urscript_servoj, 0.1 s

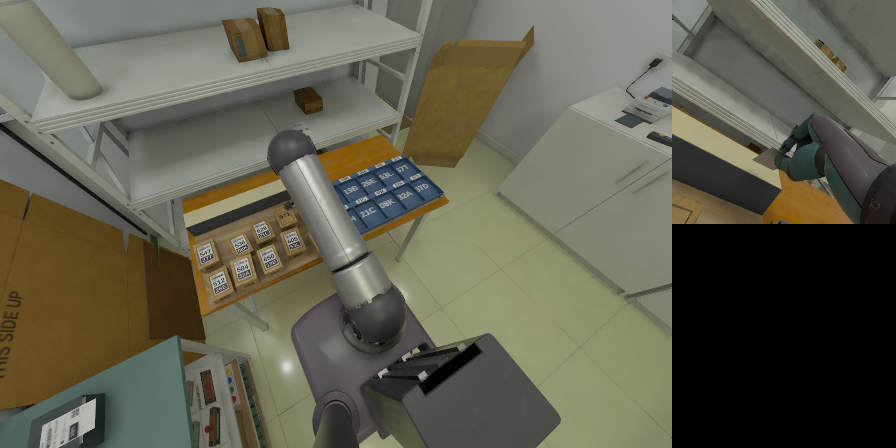R joints -4 64 -16 99 -6 -62 17, 705 -55 917, 67 0 -74, 74 -3 67, 0, tips 16 41 124, 17 54 125, 6 44 69, -10 41 61, -21 40 55. Torso joints 746. Base. Camera 6 120 1619, 49 -26 -83, -47 -88 0
servoj([-0.0660, 1.1115, -0.2768, 1.7214, -0.0997, -1.0770, 0.3037])
rq_move(255)
set_thumb([0.016, 0.041, 0.124])
set_index([0.017, 0.054, 0.125])
set_middle([0.006, 0.044, 0.069])
set_ring([-0.010, 0.041, 0.061])
set_little([-0.021, 0.040, 0.055])
set_torso([0.746])
set_base([0.000, 0.000, 0.0000])

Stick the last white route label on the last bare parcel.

servoj([-0.1899, 1.0348, -0.2386, 1.8813, 0.0589, -1.0535, 0.2456])
set_thumb([0.016, 0.042, 0.124])
set_index([0.017, 0.051, 0.124])
set_little([-0.021, 0.040, 0.056])
